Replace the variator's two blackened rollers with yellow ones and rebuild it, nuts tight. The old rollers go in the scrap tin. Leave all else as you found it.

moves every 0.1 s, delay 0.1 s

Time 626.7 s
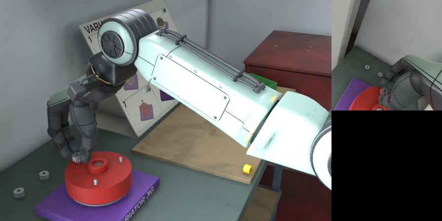C526 R459596407500600499424500565020t519537649i531576650m508576650r487548578e558561351

R499499500501534499500
R499500500501535500500
R499500500501536500500t500504500i500495500m500496500r500500502
R499499500500537499500t500506500i500494500m500495500
R499500499500534499500t500506500i500493500m500494500
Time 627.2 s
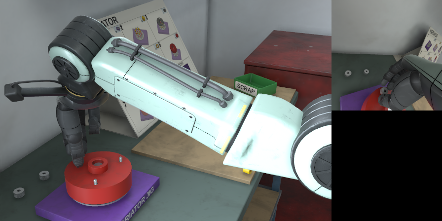C526 R459597407499600500480500598020t519537649i531575650m508576650r487548578e548558348

R499502499500525499500t500501500i500493500m500494500
R500503499500516499500t501504499i499497499m500498499
R500503499500507499500t502511496i498495497m499495497r500500498
Rt502519494i498493497m499492496r500500496
R500502499500500499500t503520493i498491497m499491496
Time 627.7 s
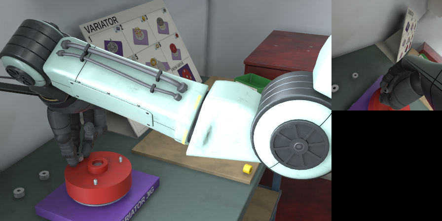C526 R459597407499600500521500598011t519541649i531570650m508572650r486548579e538552350

R500501499t502519494i498490497r500500496
R500501499500497499500m500491496r500500497
R501501500500489500500i498490496r500500497
R501501500499480500500r500501497
R501501500499470500500
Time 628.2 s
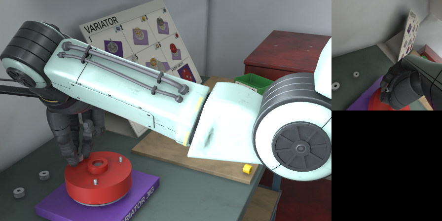C526 R459597407500600501514500599009t519542648i531570650m508571650r487549573e540553349

R501501500500464500500r500501497
R501501500500463500500
R501501500500464500500r500501497
R501501500500466501500
R501501500500467501500
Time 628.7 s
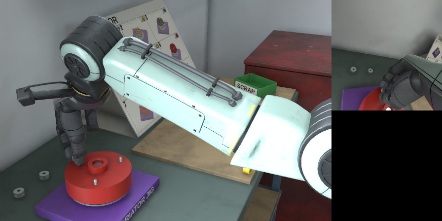C526 R459597407501600500453500588009t520542648i531570650m508571650r486550569e553560349

R501501500500468501500r500501499
R500501501500468500500
R500501501500468500500
R500501501499468500500
R500501501499468500500
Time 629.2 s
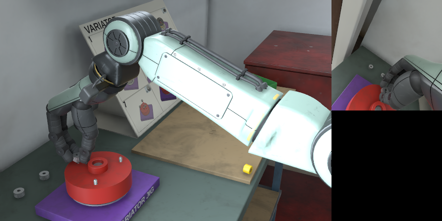C526 R459597407500600501410500544009t520542649i531570650m508571650r486551568e558561353

R500501501499468501500
R500501501500466500500
R500501501500464500500
R500501501499463500500
R499501501499461500500
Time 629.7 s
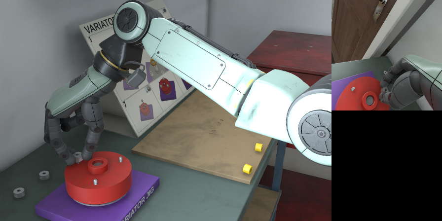C526 R460597408500600501402500481009t520542649i531570650m508571650r486551568e553556363

R499501501499463500500t501512496i499494498m500494498
R499501500499473500500t500503499i500499499m500499499
R499500500500487499500t499500500i500501500m500501500
R499498499500503499500t499500500
R499496499500517500500t499500500i500501500m500501500
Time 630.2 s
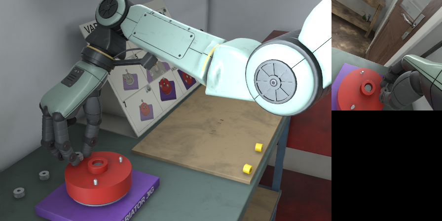C526 R459597408500600500426500433011t520541649i532571650m508572649r486551568e542545375

R500497499500529500500t500500499i500501500m500502500
R500499499500536500500t500498499i500504500m500504500
R500500499500537500500t501497499
R499500499501536500500m500502500
R499500500501535500500r500499503
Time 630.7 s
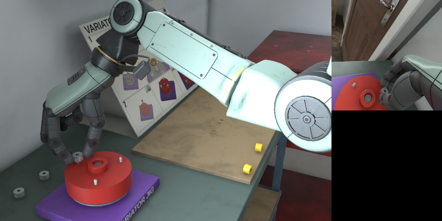C526 R459596407500600499402500480018t519538648i532574650m508576650r486551568e552555364

R500500500501534501500i499501500r500499506
R500500500501533501500r500499506
R500500499501532500500t500500501r500499507
R500500499501532499500r500498505
R500501499501532500500
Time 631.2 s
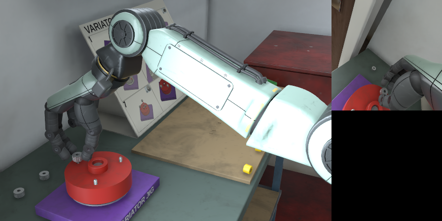C526 R459596407500600500410500543020t519536648i531576650m508576650r487550574e558560353

R500501500501532500500
R500500500500533500500t500499500
R499499500500534500500
R499500500501534499500r500500501
R499500500501535499500t500504500i500498500m500498500r500500502
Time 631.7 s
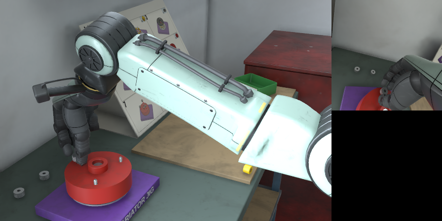C526 R459596407499600499452500588021t519536649i531576650m508576650r487548578e554560349

R499500500500537499500t500506500i500495500m500496500
R499500499500536499500m500496500
R499501499500528499500t500502500i500495500m500495500
R500503499500516499500i500499500m500499500
R500503499500499499500t501508498i499497499m500497499r500500499
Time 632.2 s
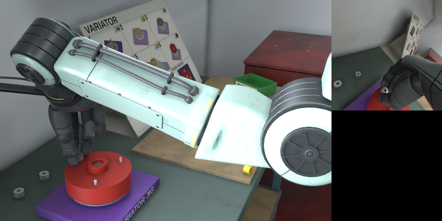C526 R459597407499600500514500599013t519540649i531572650m508573650r486548579e540553349

R500501499500484499500t502516495i499494498m500494497r500500496
R501500499500472499500t502520493i498491497m499491496
R501500500500465500500t502518494r500500496
R501500500500463501500i498490496m499491496r500500497
R501500501500465501500t501517494r500500497
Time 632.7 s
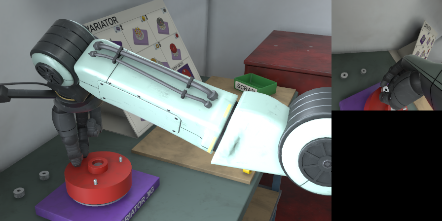C526 R459597407501600500480500598010t520543648i530572650m507572649r487548575e548557348

R501500501500466500500r500501497
R500499500500467500500i499490497r500501497
R500499501500468501500
R501499501499469501500r500501497
R500499501499469501500
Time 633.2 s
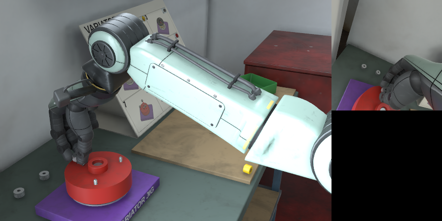C526 R459597407501600500425500566009t520542648i531570650m507571649r486549571e558561350

R500499501500469501500
R500499501500468500500t500518494r500501498
R500499501499468500500
R500499501499467500500
R500499501500465500500
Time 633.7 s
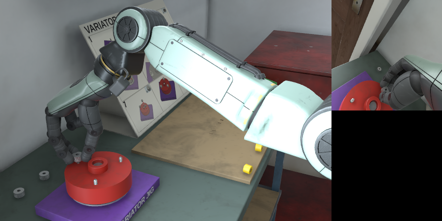C526 R460597407500600500401500511009t520542648i531570650m507571649r486551568e557559358

R499499501500463500500
R499499501499461500500
R499499501499462499500
R499498501499471499500
R499498500499482499500
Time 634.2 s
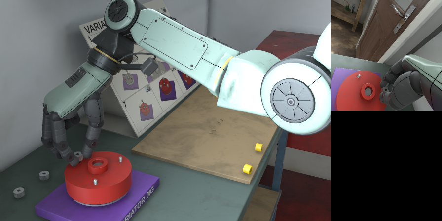C526 R459597408499600501417500444009t520542648i531570650m507571649r486551567e546549372

R499497500500491500500
R499496500
R499496500
hold
hold
R499499500t500509497i499496498m500496498
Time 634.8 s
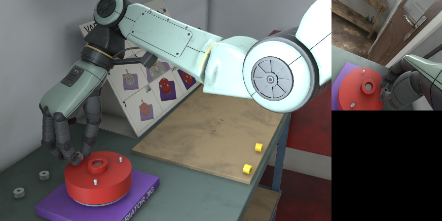C526 R459597408499600500428500430009t520542648i531570650m507571649r486551567e542545376

R499501500t500499500i500499500m500499500
Ri500501500m500501500
R500500500500500499500
R500501500t499500500i500501500m500502500
Rt500499500i500501500
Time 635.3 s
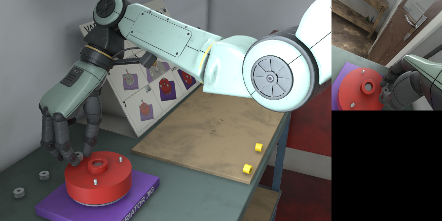C526 R459597408500600500428500430013t520540649i532572650m507572649r486551567e541545376

Rt500497500i500504500m500504500
Rt500497500i500504500m500503500
Rm500501500r500500501
R500499500500504500500r500498506
R500496499500512500500i499500500m501500500r500497508
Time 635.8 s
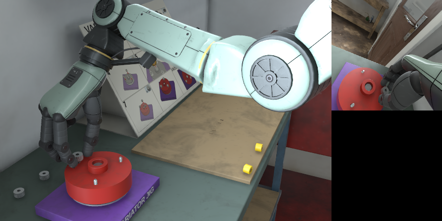C526 R459597408500600500428500431020t520537649i532576650m507575649r486551568e541544376

R500496499500523500500i499500500r500497508
R500498498500533500500r500500506
R500499498500538500500m500501500r500500504
R500500499500537500500r500501503
R500501500501535501500
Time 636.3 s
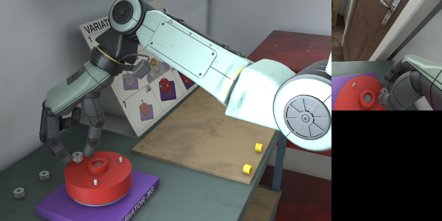C526 R459596407501600499402500479020t520537649i531576650m508576649r487548578e550554366

R500501500501534501500
R500500499501534500500
R500500499501533500500
R500501499500532500500t500499500
R500501499500531500500
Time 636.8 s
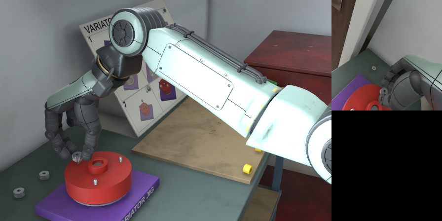C526 R459596407500600500409500542020t519537649i531576650m508576649r486549579e558560354

R499500499501531499500
R499500499501532499500
R499500500501533500500
R500500500501534499500
R500500499500535499500t500501500i500499500
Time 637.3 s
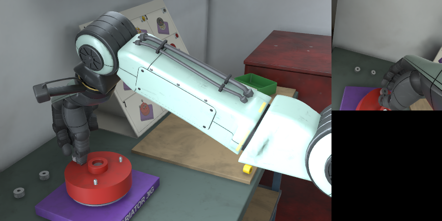C526 R459596407499600500451500587021t519536649i531576650m508576649r486549579e555560349

R499500500500536499500t500504500i500496500m500497500
R499501500500538499500t500505500i500495500m500496500
R499501499500533499500t500505500i500495500m500496500
R500503498500523498500t500505500i500495500m500496500
R500504499500509498500t500501500i500499500m500499500
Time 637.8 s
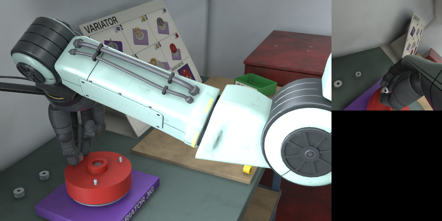C526 R459596407499600500513500599013t519540649i531571650m508573650r486549579e541554349

R501503499500493499500t501507498i499497499m500497499r500500499
R501501499500479500500t502514495i498493497m500494497r500500496
R501501499500468500500t502519493i498491496m500491496
R501501500500463500500t501517494i498490496r500500496
R501500500500463500500r500500497
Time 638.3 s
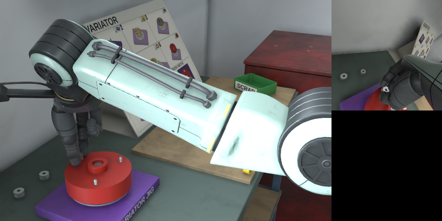C526 R459597407500600500482500598010t520543648i531571650m508572649r486549576e546556348

R501500500500465500500r500500497
R501500500500467501500r500501497
R501500500500468501500r500501497
R500500500500468500500
R500500501499468500500r500501497
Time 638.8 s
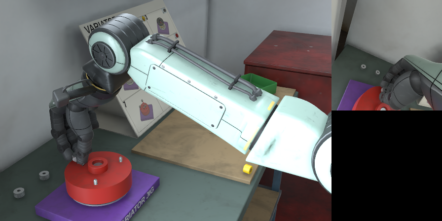C526 R459597407500600501426500567010t520543648i531571650m508572649r486550571e557561349

R500500501499469501500
R500499501500469501500
R500499501500468500500t500517494m499493497r500501498
R500500501500467500500
R500500501499466500500
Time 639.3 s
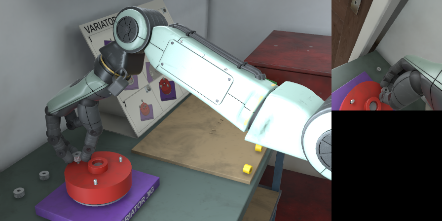C526 R459597407500600501401500512010t520542648i530570650m508572649r486551568e557559356

R500499501499464500500
R499499501499463500500
R499500501500461499500
R499499501500465499500
R499499501499475500500
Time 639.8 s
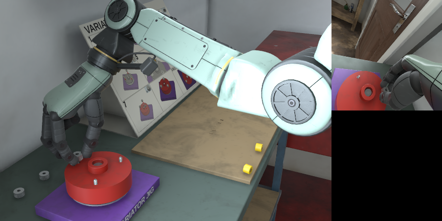C526 R459597408500600501417500445010t519542648i530570649m507572649r486551567e547550370

R499498500499486500500
R499497500500494499500
hold
R500499500
hold
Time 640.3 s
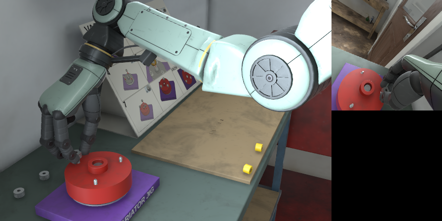C526 R459596408500600500429500430009t519543648i530570649m507572649r486551567e541544376

hold
R500492500
R503485500500501500500
R516489505500507500500
R530497510500514500500
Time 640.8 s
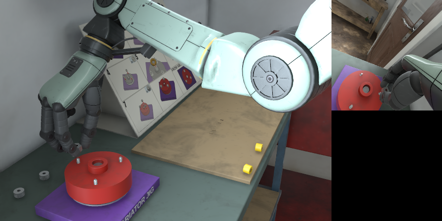C526 R460592408500600500427500432009t519543648i530570649m507572649r486551567e542545376

R537501512500518500500
R538501513500518500500
R538502513499517499500
R537502513499518499500
R537502513500518499500
